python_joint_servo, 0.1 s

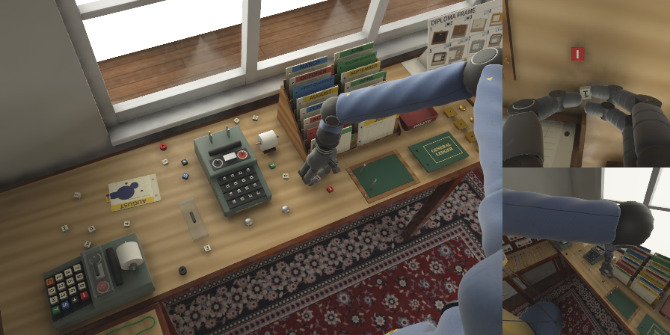R joints 78 61 -121 88 -48 -5 41, 650 -579 12, 0 0 -100, 24 97 0, 8, tips 0 -19 159, 15 15 161, -15 8 159. Torso joints 909. Base. Camera 236 199 1357, 38 -39 -84, -68 -73 3
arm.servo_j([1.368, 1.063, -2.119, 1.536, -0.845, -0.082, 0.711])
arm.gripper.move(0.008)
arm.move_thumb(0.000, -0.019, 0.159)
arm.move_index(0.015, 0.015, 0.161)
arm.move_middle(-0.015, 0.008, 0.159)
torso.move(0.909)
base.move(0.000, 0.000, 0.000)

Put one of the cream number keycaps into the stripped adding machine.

arm.servo_j([1.371, 1.066, -2.118, 1.541, -0.850, -0.083, 0.713])
arm.gripper.move(0.000)
arm.move_thumb(0.000, -0.015, 0.157)
arm.move_index(0.015, 0.009, 0.159)
